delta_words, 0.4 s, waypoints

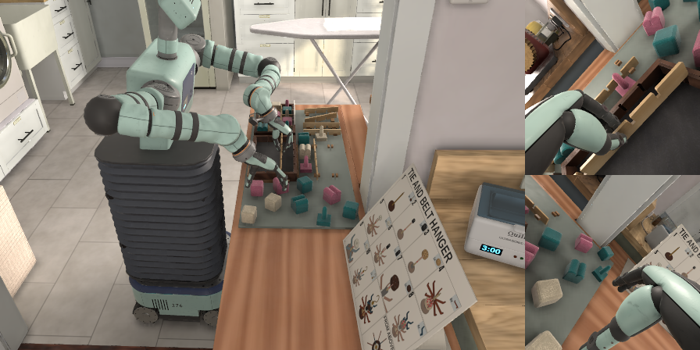R -9 705 970, 0 100 0, 100 0 -8, 81, tips 13 -10 103, 18 89 104, 3 90 105. L 46 791 1302, -7 100 -5, -99 -7 13, 1, tips 13 -32 104, 17 -46 105, 3 -45 105. Base. Camera 849, -1 57 82, 100 3 0

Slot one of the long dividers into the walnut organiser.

R right 0 tipaway 0 L left 4 down 5 tipright 8 close 1t500494498i500504499m500503498 B500500500
